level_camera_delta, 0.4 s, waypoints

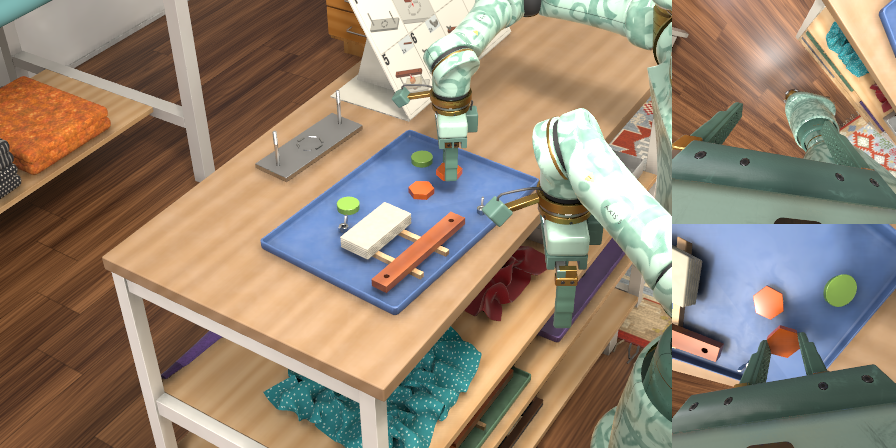R 134 1046 1506, -1 100 0, 1 0 100, 39. L 225 879 990, 0 100 0, 8 0 100, 110. Base. Camera 1098, -4 61 79, 100 6 0

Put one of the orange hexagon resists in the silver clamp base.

R501436499500500500489
